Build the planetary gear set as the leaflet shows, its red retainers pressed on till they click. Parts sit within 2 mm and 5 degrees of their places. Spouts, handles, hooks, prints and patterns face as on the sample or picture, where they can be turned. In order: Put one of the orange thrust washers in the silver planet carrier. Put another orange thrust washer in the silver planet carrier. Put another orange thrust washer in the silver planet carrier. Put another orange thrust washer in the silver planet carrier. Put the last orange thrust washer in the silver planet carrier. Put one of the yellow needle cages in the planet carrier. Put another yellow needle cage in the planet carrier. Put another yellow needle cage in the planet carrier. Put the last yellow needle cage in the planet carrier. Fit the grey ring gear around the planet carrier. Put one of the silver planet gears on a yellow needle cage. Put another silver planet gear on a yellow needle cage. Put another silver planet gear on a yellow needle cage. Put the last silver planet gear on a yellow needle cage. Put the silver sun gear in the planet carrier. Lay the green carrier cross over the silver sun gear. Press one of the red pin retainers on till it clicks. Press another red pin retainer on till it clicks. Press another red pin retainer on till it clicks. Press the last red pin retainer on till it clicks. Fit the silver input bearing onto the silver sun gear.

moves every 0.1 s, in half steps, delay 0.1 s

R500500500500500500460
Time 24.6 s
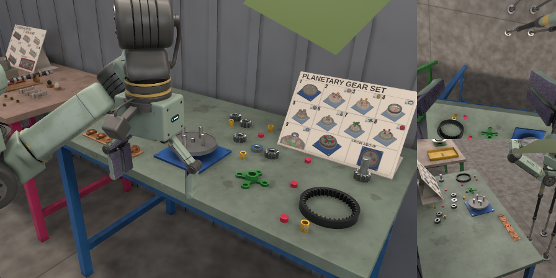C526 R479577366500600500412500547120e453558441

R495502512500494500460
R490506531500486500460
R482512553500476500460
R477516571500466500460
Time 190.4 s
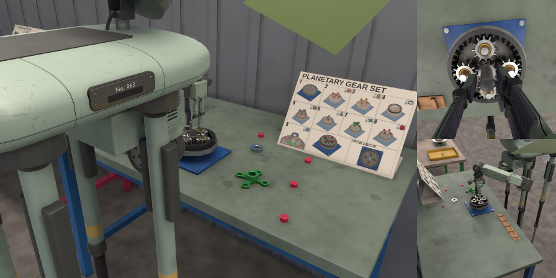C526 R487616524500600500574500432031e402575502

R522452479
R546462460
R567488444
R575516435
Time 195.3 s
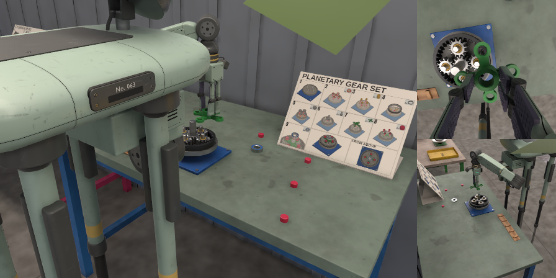C526 R498600515501600500570499428039e413570510

R453522541e465516473
R474530525e477508481
R491524508e487492481
R497514503e493484484
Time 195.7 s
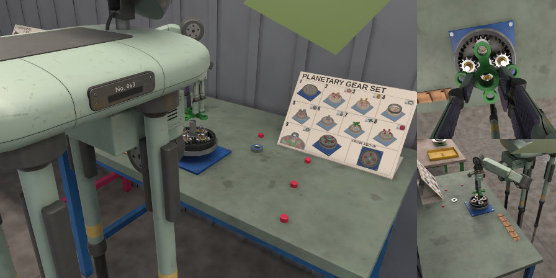C526 R487604524500600500569500428039e404571503

R500506500e498490490
hold
hold
hold
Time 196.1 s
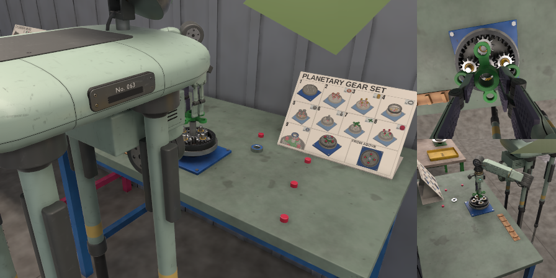C526 R487606524500600500569500428039e403569500

R501500498
R500502500
R500506500
R500508500
R500508500
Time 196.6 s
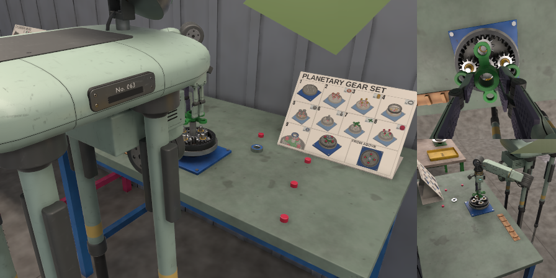C526 R487607524500600500569500428039e403570500

R500508500
R500510500
R500510500
R500510500
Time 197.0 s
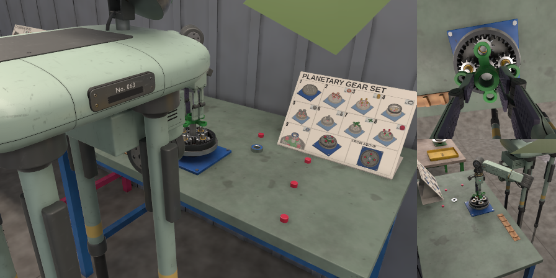C526 R487609524500600500569500428039e403571501

R500510500
R500510500
R500508500
R500508500
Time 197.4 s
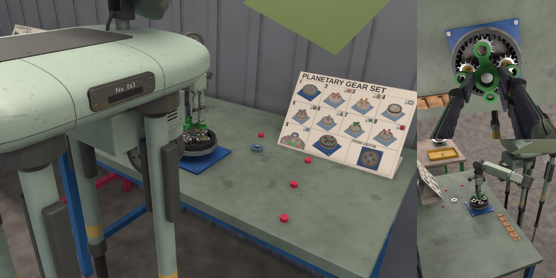C526 R487612524500600500569500428039e402572501

R500508500
R500508500
R500510500
R500510500
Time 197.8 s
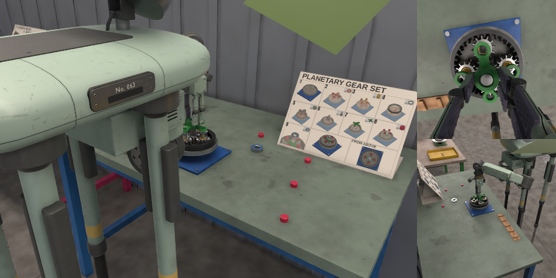C526 R487614524500600500569500428039e402573501

R500510500
R500508500
R500508500
R500508500
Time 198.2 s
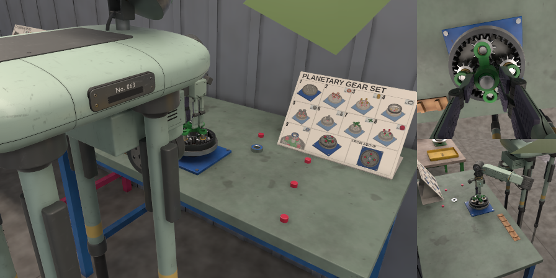C526 R487617524500600501569500428039e402574501

R500510500
R500510500
R500510500
R500508500
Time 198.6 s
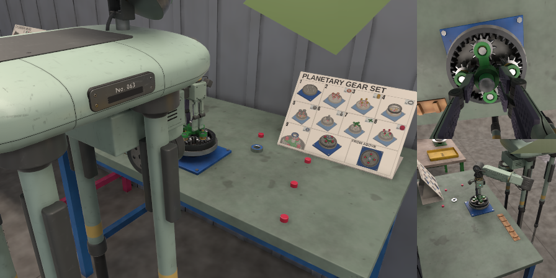C526 R487619524500600500569500428039e401575501

R500510500
R500506500
R500502500
hold
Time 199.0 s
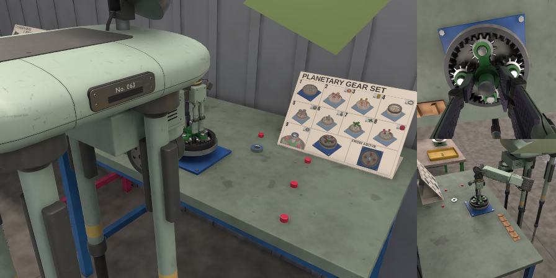C526 R487621524500600500569500428039e401576501

hold
R500500500500500500510
R500500500500500500508
hold
hold
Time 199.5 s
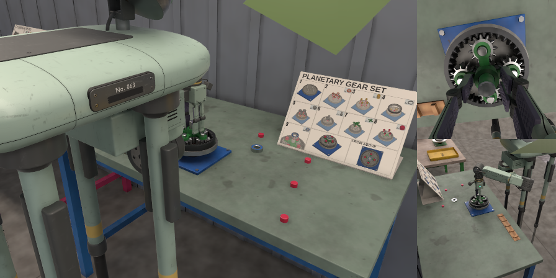C526 R487621524500600500569500428046e401576501

hold
hold
R500482500
R502460501500500500486
R511440506
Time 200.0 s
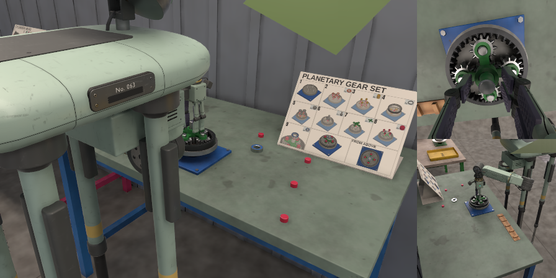C526 R487619524500600500569500428047e401575501

R524436515
R551460529500498500500
R575494544499496502500
R587520552
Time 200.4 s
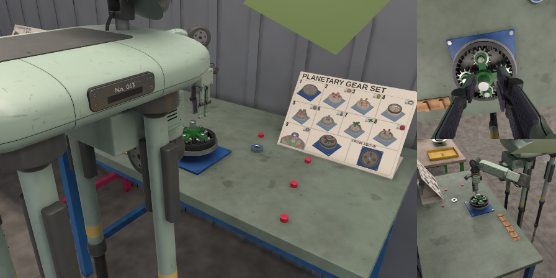C526 R495608529500600500570500428033e408569505

R589530553500498500500
R586532550501496498500
R586534550
R586534550501496498500
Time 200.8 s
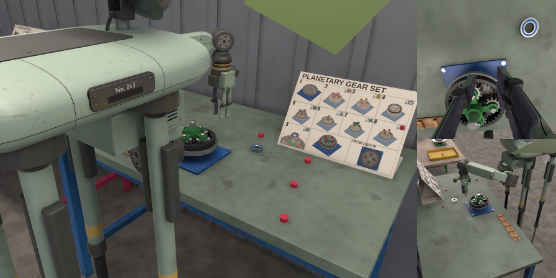C526 R513614539499600499572500430033e425566517

R586536550
R584536552
R586536553503498500500
R584536552503496500500
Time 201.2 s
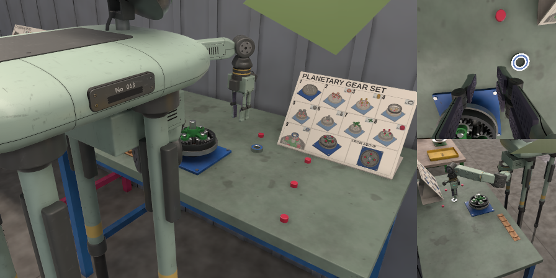C526 R531621550499600499573500431033e443569526

R584538549501496498500
R578544547
R569548542501498498500
R547546528
